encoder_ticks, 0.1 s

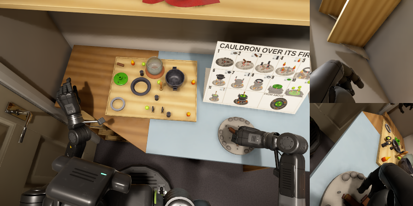R joints 116 112 -96 104 122 -85 -90, 302 -502 45, 24 -5 -97, 19 98 0, 14, tips 15 26 124, 15 67 126, 6 44 74, -10 40 66, -21 39 59. L joints 17 14 -21 133 -58 -47 53, 521 213 154, 94 26 -24, -23 -9 -97, 22, tips 15 -21 124, 15 -72 125, 7 -43 74, -10 -40 66, -22 -39 60. Torso joints 186. Base. Camera 120 -179 927, 37 4 -93, 1 -100 -4
3366,3317,951,3228,3439,1077,1027,14,15,26,124,15,67,126,6,44,74,-10,40,66,-21,39,59,2243,2213,1812,3567,1383,1510,2647,22,15,-21,124,15,-72,125,7,-43,74,-10,-40,66,-22,-39,60,186,0,0,2048

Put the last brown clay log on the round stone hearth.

3359,3291,969,3282,3432,1132,1136,14,15,27,124,15,67,126,6,44,74,-10,40,66,-21,39,60,2243,2213,1812,3566,1383,1510,2648,22,15,-22,124,15,-72,125,7,-43,74,-10,-40,65,-21,-39,59,186,0,0,2048
